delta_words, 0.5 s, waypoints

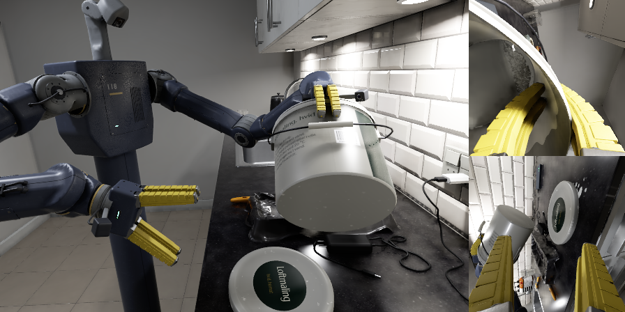R -106 283 510, 93 38 -1, -38 93 1, 110. L 189 103 605, -17 18 -97, -3 -98 -17, 2. Camera 409, -2 27 96, 100 6 0

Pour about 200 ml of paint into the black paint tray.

R away 1 L right 24 up 1 away 6 tipnear 4 tipleft 1 close 1
